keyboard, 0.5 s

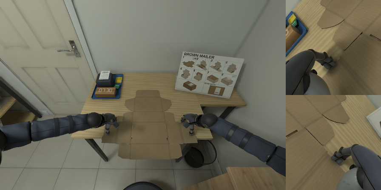R 276 696 356, 2 99 -13, -20 13 97, 80, tips 15 -1 124, 24 94 126, 6 94 125, -10 40 66, -22 39 60. L -198 696 359, -3 99 -13, -21 -13 -97, 79, tips 15 0 124, 24 -93 126, 6 -94 126, -10 -40 66, -22 -39 60. Base. Head 0 48. Camera 717, 0 74 67, 100 0 0

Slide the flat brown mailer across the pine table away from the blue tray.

R> a42 r36 w28 q15 j3 z15 thumb 0 -8 -1 index 0 11 -2 middle 0 9 1 L> d13 r42 s11 i3 e2 l2 x48 thumb 1 -33 -4 index -1 19 -2 middle 0 20 -3 ring 0 0 -3 little 1 0 -3
